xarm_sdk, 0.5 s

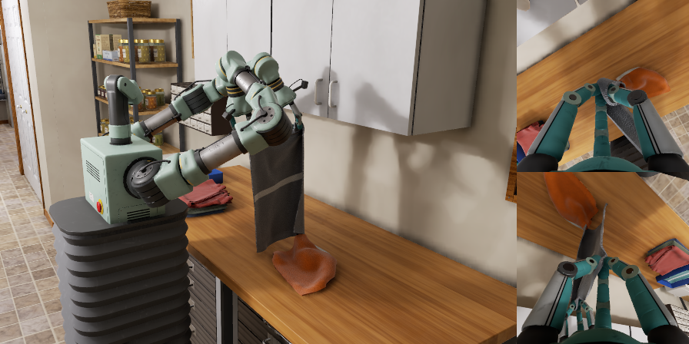R 394 -146 440, 29 7 -95, -3 100 7, 0, tips 0 -10 148, 3 3 149, -7 5 148. L 622 -110 450, 47 -18 -86, -6 -98 17, 0, tips 0 9 148, 7 -4 149, -3 -6 147. Base. Camera -417 -1452 765, 53 80 -28, 84 -55 1
right.set_servo_cartesian([394.3, -145.6, 439.7, 175.9, 17.2, -179.4])
right.set_gripper_position(0)
right.move_thumb(0.0, -10.0, 147.9)
right.move_index(3.3, 3.5, 148.6)
right.move_middle(-6.7, 4.7, 148.0)
left.set_servo_cartesian([621.8, -109.9, 450.3, 168.6, -28.4, 2.0])
left.set_gripper_position(0)
left.move_thumb(0.0, 9.3, 148.0)
left.move_index(6.7, -4.5, 148.6)
left.move_middle(-3.3, -5.8, 147.2)
base.move(0.0, 0.0, 0.0)

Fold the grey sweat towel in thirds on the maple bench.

right.set_servo_cartesian([381.9, -206.6, 438.5, 177.9, 14.6, -184.6])
right.set_gripper_position(190)
right.move_thumb(0.0, 15.4, 131.9)
right.move_index(-26.6, -15.1, 122.1)
right.move_middle(22.2, -13.0, 123.5)
left.set_servo_cartesian([607.5, -148.3, 450.7, 168.5, -28.8, -3.4])
left.set_gripper_position(184)
left.move_thumb(0.0, -16.5, 132.3)
left.move_index(-24.0, 13.5, 123.6)
left.move_middle(22.5, 13.5, 123.9)
base.move(0.1, 0.1, 0.0)
